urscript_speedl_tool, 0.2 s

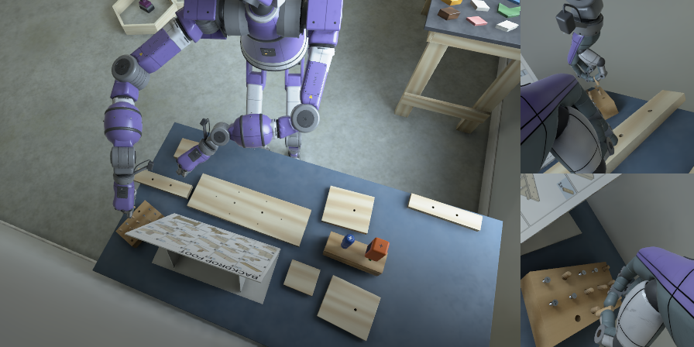R -547 1109 384, -26 97 1, -4 0 -100, 0, tips 18 36 105, 19 54 107, 7 45 63, -10 43 56. L -377 1117 533, -45 89 -6, 66 37 65, 0, tips 21 -44 80, 18 -48 125, 6 -44 75, -10 -40 66. Base. Camera 1194, -7 91 41, 100 8 0

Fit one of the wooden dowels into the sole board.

speedl(in_tool([0.000, 0.000, 0.000, 0.00, 0.00, 0.00]), a=5) # right
rq_move(255) # right
set_thumb([0.000, 0.000, 0.000]) # right
set_index([0.000, 0.000, 0.000]) # right
set_middle([0.000, 0.000, 0.000]) # right
set_ring([0.000, 0.000, 0.000]) # right
speedl(in_tool([-0.045, 0.025, -0.049, -0.06, -0.08, -0.06]), a=5) # left
rq_move(255) # left
set_thumb([0.000, 0.000, 0.000]) # left
set_index([0.000, 0.000, 0.000]) # left
set_middle([0.000, 0.000, 0.000]) # left
set_ring([0.000, 0.000, 0.000]) # left
set_base([0.000, 0.000, 0.00])
